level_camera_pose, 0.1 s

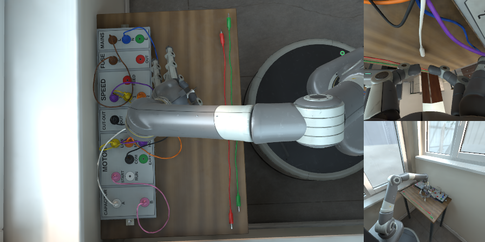R 5 1320 243, 39 83 41, -59 -11 80, 15, tips 0 -20 158, 30 125 157, 0 18 160, -30 125 156. Base. Camera 1373, -1 99 12, 100 1 0
R501830311539583541441489580015t500500500i500500500m500500500r500500500 B500500500

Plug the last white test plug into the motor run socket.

R500829310534585541443484581015t500500501
